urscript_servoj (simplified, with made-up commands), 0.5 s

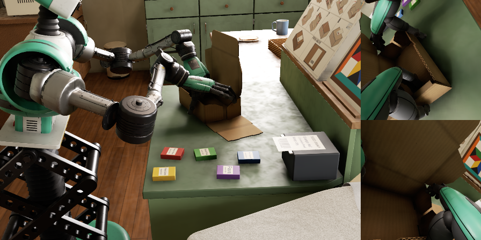R joints 82 32 -78 113 21 -94 84, 565 -48 41, 29 -4 -96, 94 -17 30, 96, tips 15 -29 113, 21 122 114, 3 124 114, -13 123 111, -29 119 91. L joints 61 38 -40 102 70 -86 -32, 537 124 22, 11 17 -98, -27 95 13, 17, tips 14 -29 124, 23 -61 124, 6 -61 124, -10 -42 63, -22 -39 59. Torso joints 181. Base. Camera 337 -1266 567, 9 90 -42, 99 -12 -5
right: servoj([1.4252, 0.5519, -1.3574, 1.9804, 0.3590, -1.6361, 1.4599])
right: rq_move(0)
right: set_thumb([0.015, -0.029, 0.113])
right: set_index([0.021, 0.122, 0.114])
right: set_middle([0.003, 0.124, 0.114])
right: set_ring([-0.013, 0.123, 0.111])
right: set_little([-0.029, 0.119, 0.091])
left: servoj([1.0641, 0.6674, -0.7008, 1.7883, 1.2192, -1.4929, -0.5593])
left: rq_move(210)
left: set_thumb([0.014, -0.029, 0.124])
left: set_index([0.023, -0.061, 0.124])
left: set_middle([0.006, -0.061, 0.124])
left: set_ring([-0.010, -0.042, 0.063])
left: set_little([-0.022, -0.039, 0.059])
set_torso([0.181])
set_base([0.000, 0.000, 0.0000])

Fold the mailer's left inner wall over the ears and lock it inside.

right: servoj([1.4201, 0.5466, -1.3540, 1.9597, 0.3859, -1.6320, 1.4515])
right: set_index([0.019, 0.109, 0.119])
right: set_middle([0.005, 0.122, 0.115])
left: servoj([1.0543, 0.6678, -0.6943, 1.7733, 1.2297, -1.4810, -0.5688])
left: rq_move(255)
left: set_thumb([0.020, -0.072, 0.104])
left: set_index([0.021, -0.044, 0.118])
left: set_middle([0.006, -0.045, 0.117])
left: set_ring([-0.010, -0.045, 0.060])
left: set_little([-0.021, -0.040, 0.056])
set_base([0.000, 0.000, 0.0001])
